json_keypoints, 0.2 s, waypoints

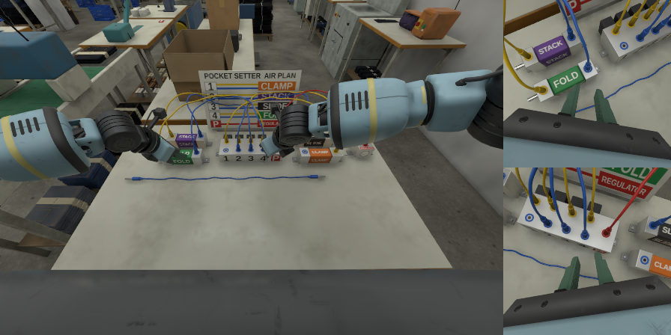R 582 -71 912, 48 13 -87, 50 -86 14, 28. L 570 244 908, 47 -24 -85, -61 -79 -11, 28. Base. Head 0 52. Camera 174 0 1338, 61 0 -79, 0 -100 0
{"right": {"points": [525.0, -86.4, 1016.6, 570.2, -50.0, 908.9, 594.1, -91.0, 915.7]}, "left": {"points": [513.7, 273.4, 1010.0, 554.9, 225.2, 905.3, 584.2, 263.3, 910.5]}, "base": [0.0, 0.0, 0.000], "head": [-0.001, 0.909]}

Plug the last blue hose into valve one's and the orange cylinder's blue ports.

{"right": {"points": [518.8, -89.8, 1030.2, 546.9, -68.0, 913.1, 576.2, -104.6, 923.1]}, "left": {"points": [506.6, 279.6, 1025.5, 533.0, 246.1, 910.7, 566.7, 279.8, 918.8]}, "base": [-0.1, 0.0, 0.000]}
